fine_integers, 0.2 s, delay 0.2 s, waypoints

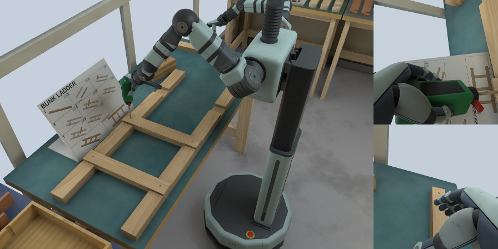R 514 -477 171, 19 42 -89, 91 -41 0, 77, tips 13 -5 105, 18 84 105, 3 85 106, -11 85 102. L 584 242 210, 38 30 -87, -69 72 -6, 36, tips 12 -20 105, 21 -69 106, 4 -69 106, -12 -94 100. Base. Camera -202 1199 1102, 34 -66 -67, -89 -45 0
51353,-47708,17077,-23728,-15295,-5802,7691,1313,-525,10459,1751,8403,10539,289,8450,10570,-1099,8468,10237,58350,24193,20977,-10019,24507,1835,3589,1221,-2015,10466,2069,-6870,10602,369,-6858,10633,-1208,-9418,10023,0,0,0

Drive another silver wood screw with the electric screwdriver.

51415,-47711,17040,-23726,-15295,-5799,7691,1313,-525,10459,1751,8403,10539,290,8450,10570,-1099,8467,10237,58349,24257,20154,-9912,24561,1806,2082,1603,-5642,8857,1913,-5009,10313,407,-5533,10353,-1140,-9247,10099,0,0,0
